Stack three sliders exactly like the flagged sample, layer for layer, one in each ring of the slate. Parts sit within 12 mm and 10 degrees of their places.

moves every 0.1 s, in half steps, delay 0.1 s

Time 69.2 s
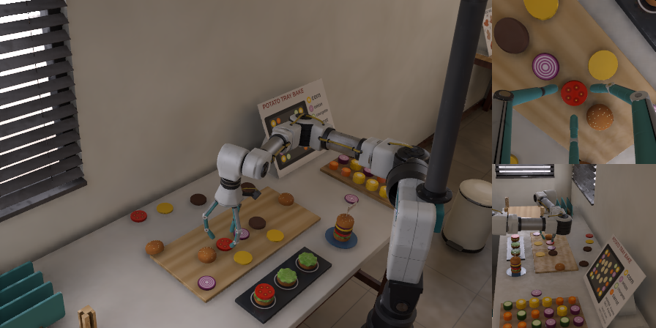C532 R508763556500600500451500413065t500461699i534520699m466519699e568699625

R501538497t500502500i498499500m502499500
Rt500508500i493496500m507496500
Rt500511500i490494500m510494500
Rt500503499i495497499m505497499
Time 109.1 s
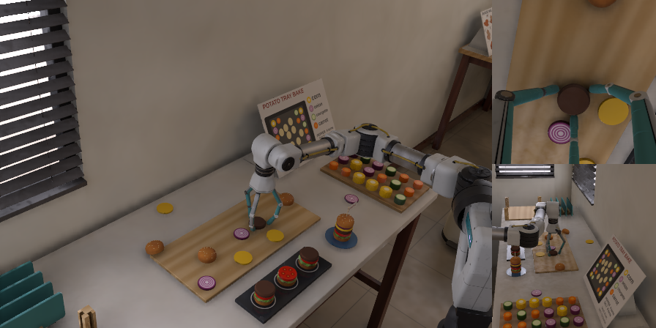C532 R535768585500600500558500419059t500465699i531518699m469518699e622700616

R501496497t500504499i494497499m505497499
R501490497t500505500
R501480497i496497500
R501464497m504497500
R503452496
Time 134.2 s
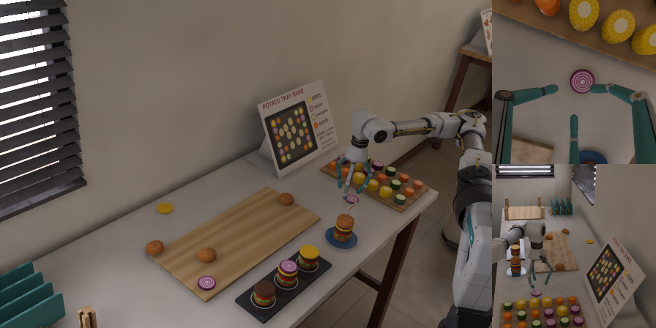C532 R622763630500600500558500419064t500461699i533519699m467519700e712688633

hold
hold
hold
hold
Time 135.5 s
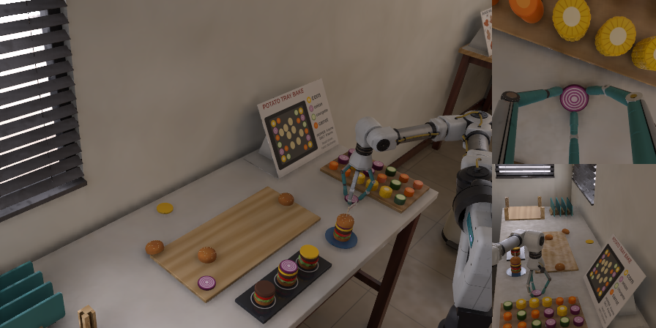C532 R626771633500600500559500419050t500469700i527516699m473516699e718688630

R502498499i497498499
R504490498
R504482498
R501464497m503498500
R501452497
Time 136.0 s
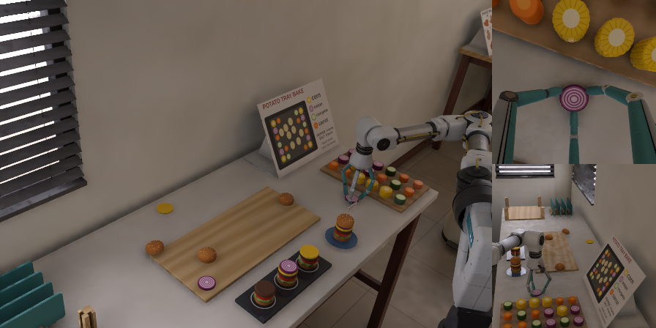C532 R627770633500600500558500419049t500469699i527516699m473515699e718688630

R501458497
R501472497
hold
hold
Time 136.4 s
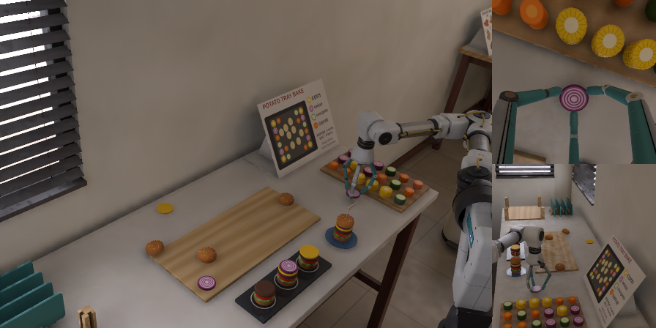C532 R627765633500600501558500419049t500469699i527516699m473515699e719687630

hold
hold
R479490486
R452480473
R422474450
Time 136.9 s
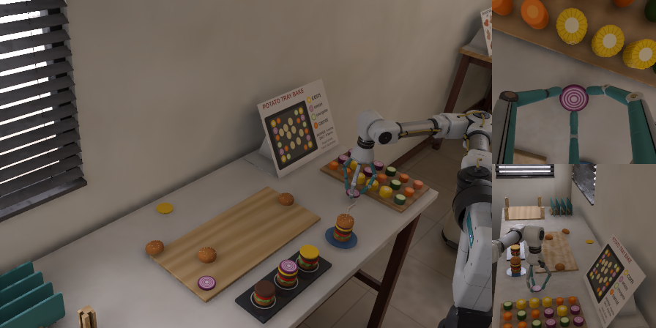C532 R626764633500600500558500419049t500469699i527515699m473515699e718687630

R402470432
R394470413
R393470402
R397470393e371518517
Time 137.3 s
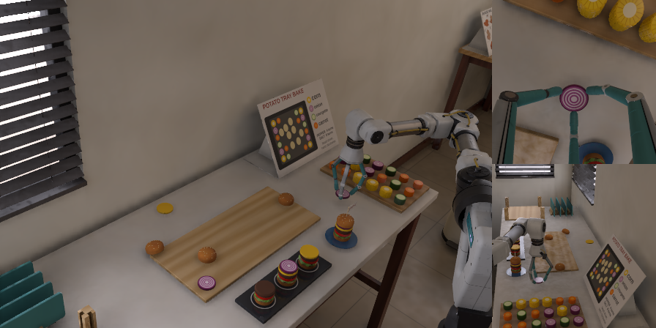C532 R613761624500600501559500419049t500469699i527515699m473515699e703690635

R404470388e372512510
R410468382e373506503
R416470377498500501500
R421470374
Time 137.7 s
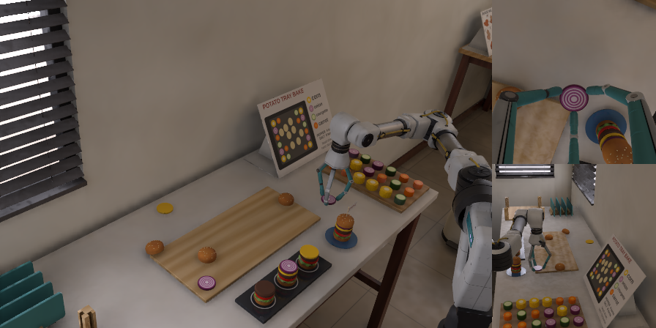C532 R596756607500600501558500419049t500469699i527515699m473515699e682693637

R426472370
R434472368
R438474363e375496468
R446476361
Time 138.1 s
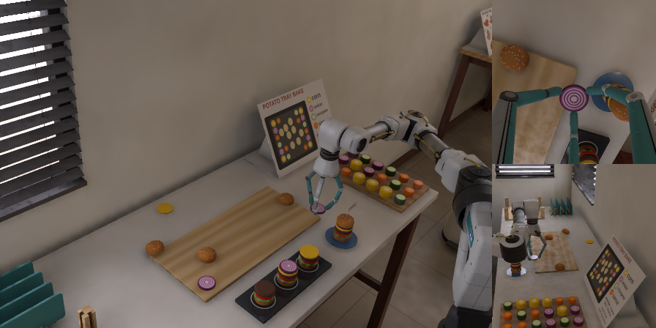C532 R584752588500600500558500419049t500469699i527515699m473515699e661694635

R451480358
R459484355
R468490355
R478500358
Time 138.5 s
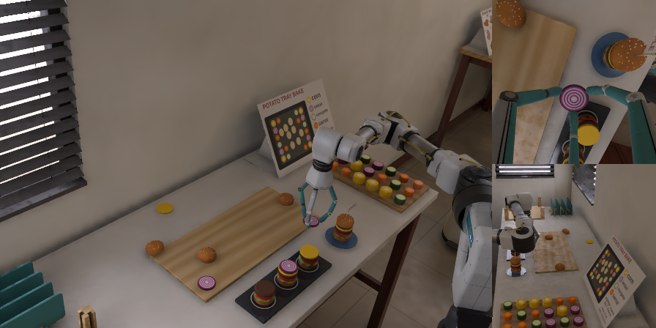C532 R575749566500600500558500419049t500469699i527515699m473515699e640693628

R489512370e415504445
R498526400
R503534431t500501500i498499500
R505530461i499500500m501499500
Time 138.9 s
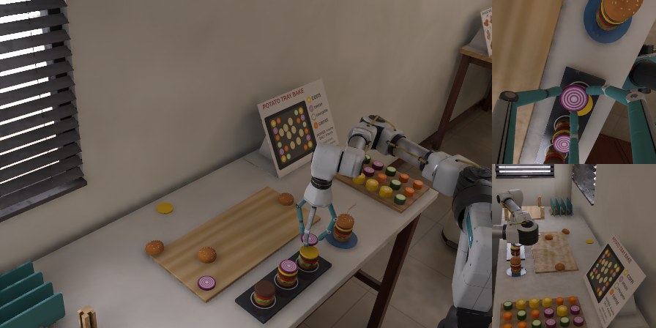C532 R572751545500600500558500419049t500469699i527515699m473515699e625694618

R504520482t500499500i501500500m499500500
R503510492t500499500i501501500m499501500
Rt500498500i502501500m498501500
Rt500497500i502501500m497502500
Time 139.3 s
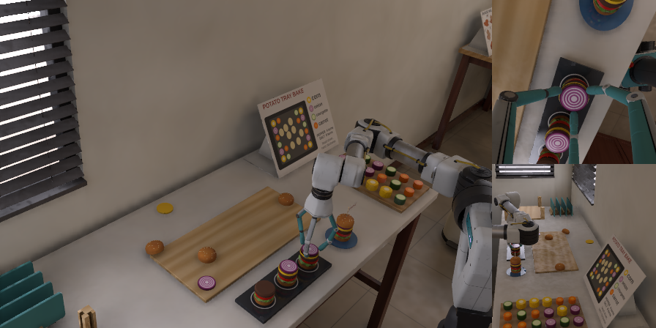C532 R573755541500600500558500419051t500468699i528516699m473516699e622696616

Rt500495500i504502500m495503500
Rt500495500i504502500
hold
hold
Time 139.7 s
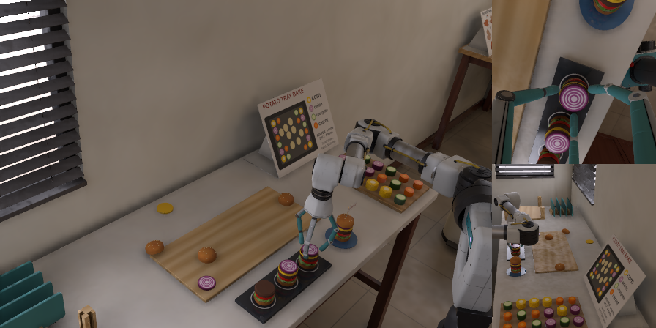C532 R573755541500600500558500419060t500463699i531518699m468518699e623696616

hold
R498478505500504500500t500498500i502502500m498502500
R491462518500508500500
R473458539500518500500m498501500
R457472556500530500500
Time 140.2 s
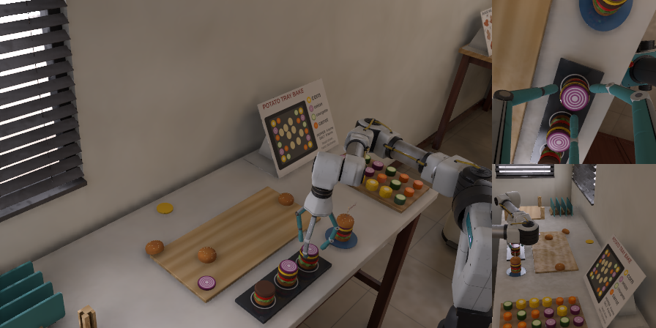C532 R572753542500600500557500418066t500461699i534520699m466520699e623695617

R437494569502538499500
R419512574503542501500
R408526570503544501500
R398536564501544502500
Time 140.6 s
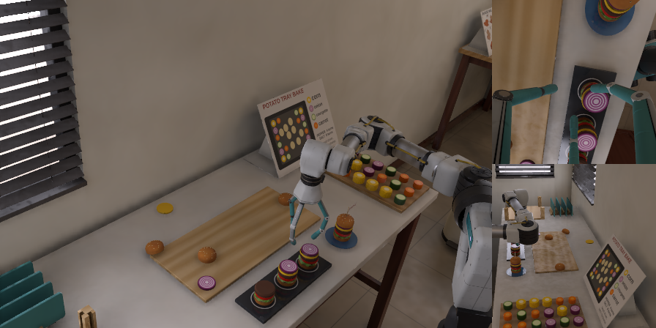C532 R564751552500600500542500409067t500460699i534520699m465520699e625694618

R393542555501544502500e473516478
R392544547501544502500e464514469
R395542532501542502500
R404536523501540502500
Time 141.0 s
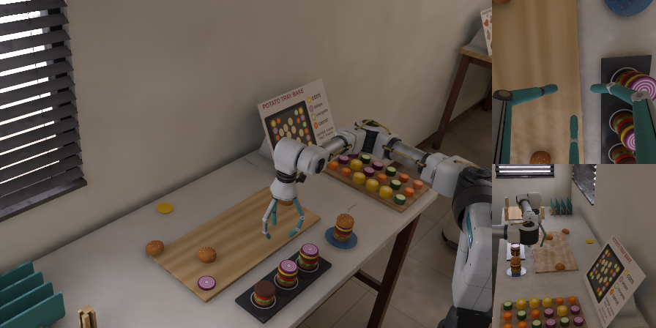C532 R547757561501600500519500402067t500460699i534520699m465520699e621696615

R422534511501532502500
R441528504501524502500
R465520498501514502500
hold
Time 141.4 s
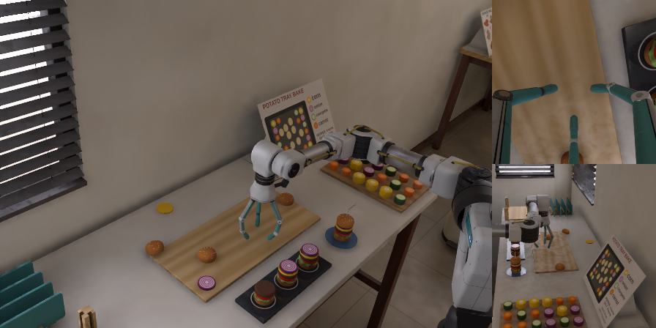C532 R533763565501600500500500400067t500460699i534520699m465520699e614698608

hold
R499498498
hold
hold
B501500500
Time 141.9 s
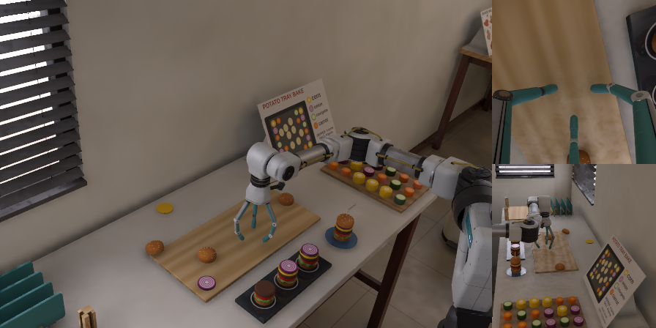C532 R531764565500600500497500400067t500460699i534520699m465520699e612699607

B508500500
B520501500
B535501500
B547502500
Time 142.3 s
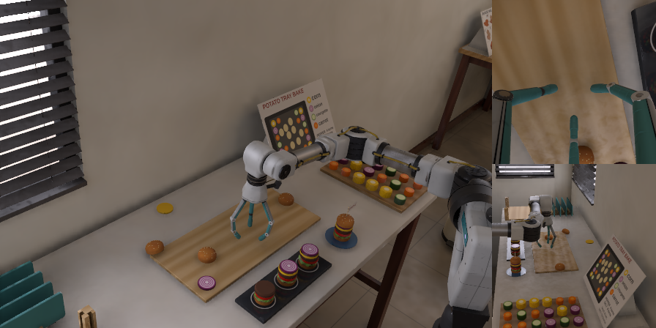C532 R526764566500600500497500400067t500460699i534520699m465520699e609699608

B556502500
R501498497 B561502500
B563502500
B560502500
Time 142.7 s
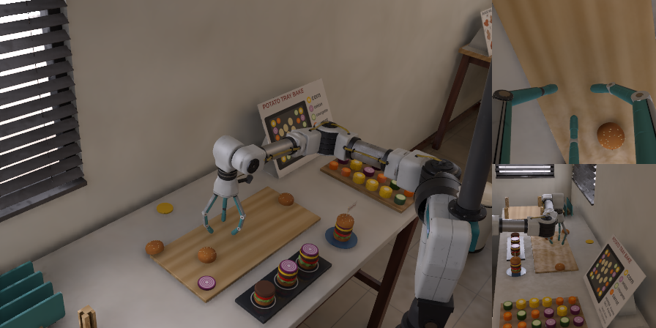C532 R503764572500600500497500400067t500460699i534520699m465520699e588699613

B553502500
B542502501
B529501501
B515501500
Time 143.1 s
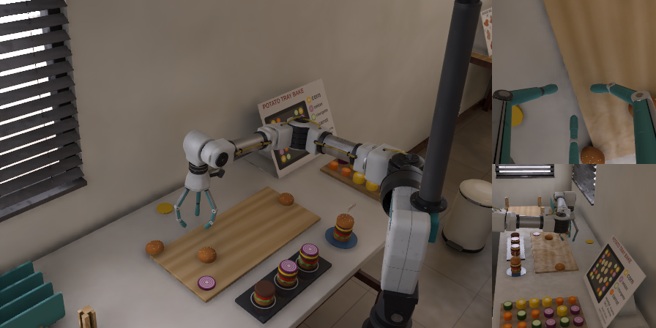C532 R482765577500600500497500400067t500460699i534520699m465520699e566699619

hold
hold
hold
hold
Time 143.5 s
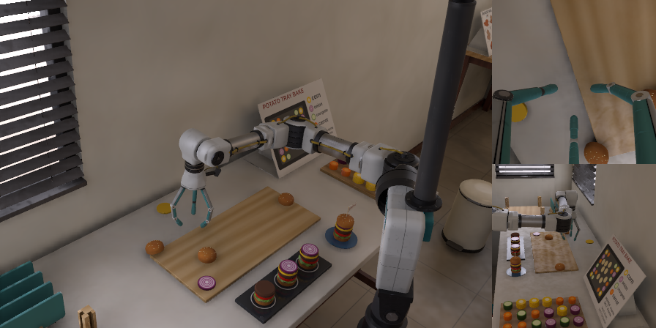C532 R481764577500600500497500400067t500460699i534520699m465520699e562699620

hold
hold
R481496516
R459494539
R430490565
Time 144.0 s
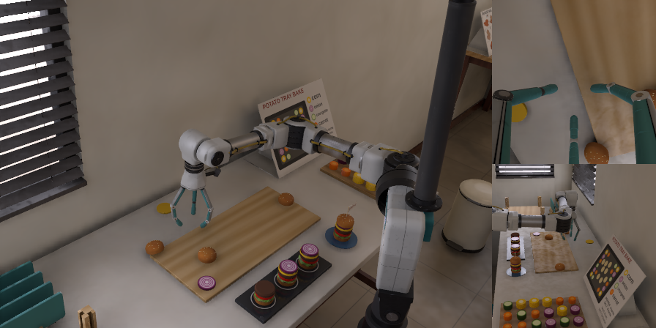C532 R480764578500600500497500400067t500460699i534520699m465520699e562699620

R413486584
R404486593
R404488593
R420498580
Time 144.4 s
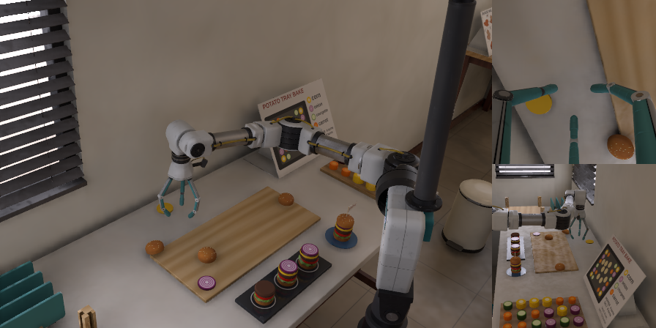C532 R468763590501600499497499400067t500460699i534520699m465520699e557697614

R437508562
R464510539
hold
hold
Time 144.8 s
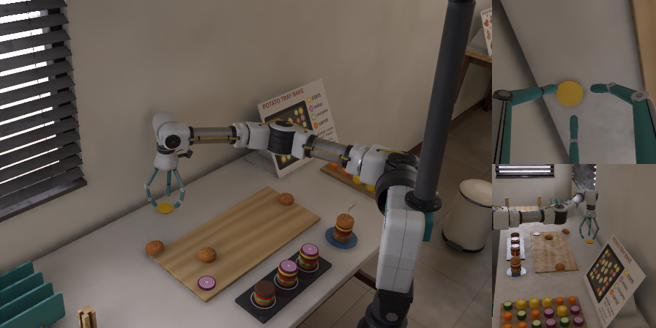C532 R456764601501600499497499400067t500460699i534520699m465520699e549696602

hold
hold
hold
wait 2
R503496496
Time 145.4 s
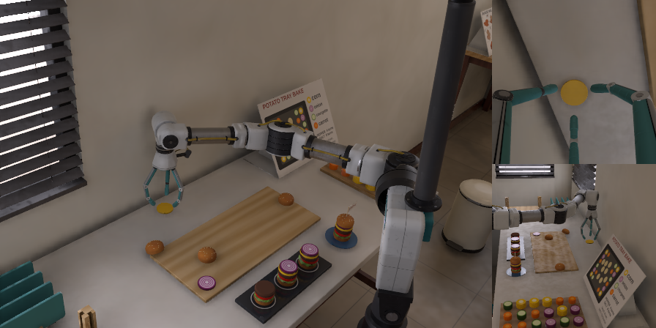C532 R455764602500600500497500400067t500460699i534520699m465520699e548696602

R504496495
hold
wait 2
R503518496
R503538496
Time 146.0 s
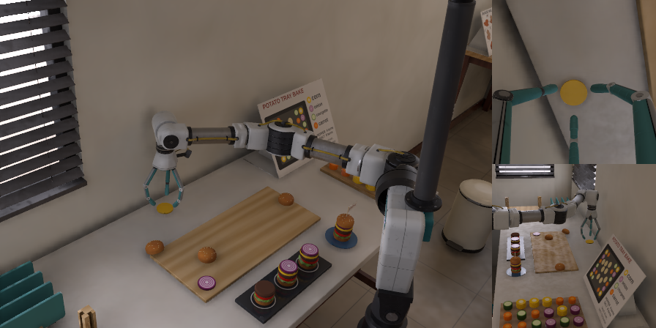C532 R456764602500600500497500400067t500460699i534520699m465520699e549696602

R503546496e495520491
R502540499e497514490
R502522499
hold
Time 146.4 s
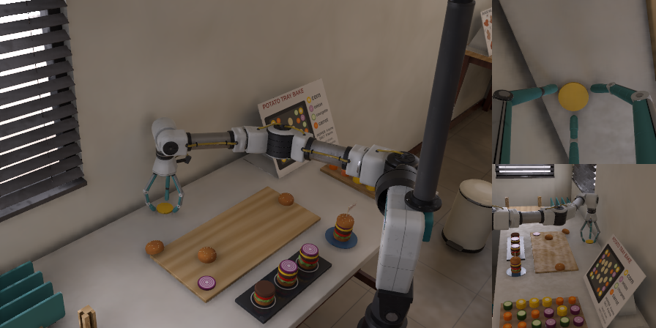C532 R456771602500600500497500400067t500460699i534520699m465520699e549698602

hold
Rt500502501i498498501m502499501
R503502496t500508501i494496501m507496501
Rt500501500i499499500m501500500
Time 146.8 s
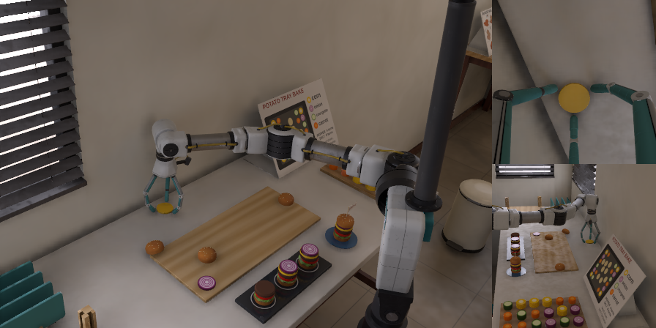C532 R455771602500600500497500400066t500461699i534520699m465520699e549698602

Rt500503499i495497499m505497499
Rt500503499i495497499m505497499
hold
Rm504498500
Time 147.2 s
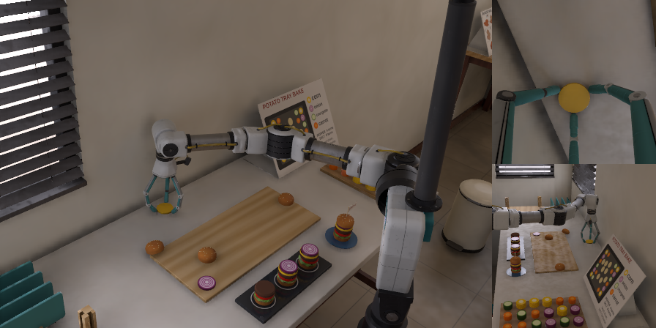C532 R455772602500600500497500400056t500466699i530517699m470517699e548698601

Ri497498500
R504500498
R504494498
R504484498
R504464498
R504448498t500502500
R504452495
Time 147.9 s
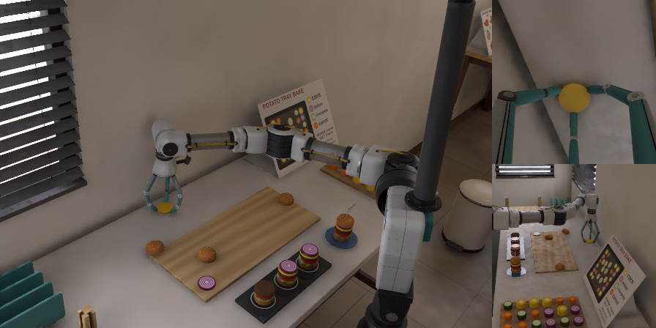C532 R455770602500600500497500400054t500467699i529516699m471516699e549698602

hold
hold
hold
hold
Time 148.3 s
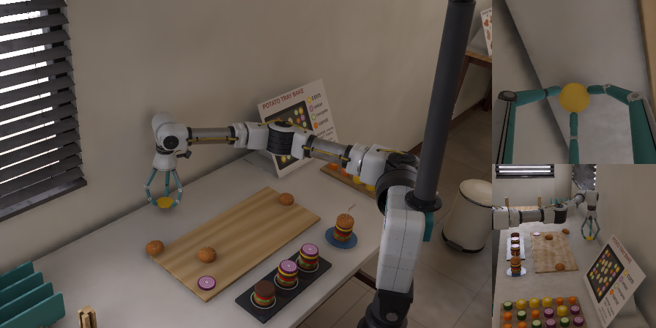C532 R456765602500600500497500400053t500467699i529516699m471516699e549695602

hold
R520488478
R540480455
R564474424
R583472403
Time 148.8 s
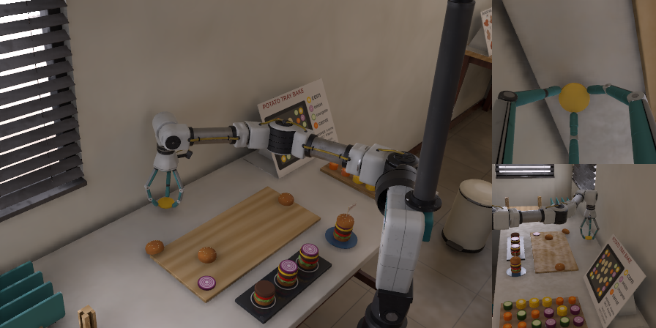C532 R457764600500600500497500400053t500467699i529516699m471516699e550695605

R593474389e543504557
R597476382
R600476380
R600476380
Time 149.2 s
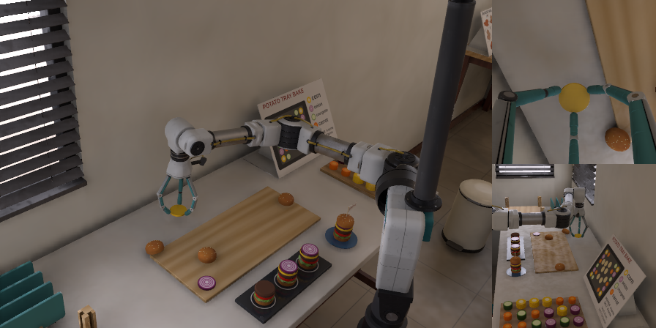C532 R470760584499600501497501400053t500467699i529516699m471516699e557696615

R600476380
R599476379e506498508
R600476380
R600478380
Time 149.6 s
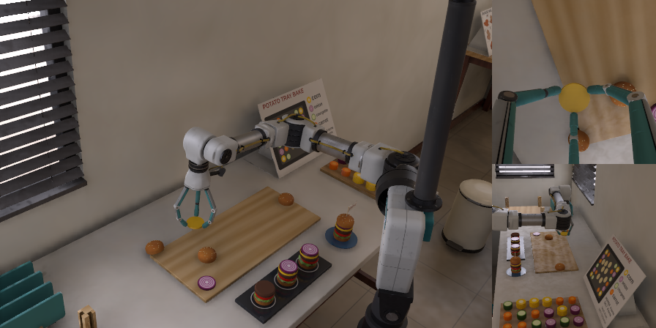C532 R486756565499600500497500400053t500467699i529516699m471516699e560697618

R598478381
R598480380
R598480380
R599480379e474484466
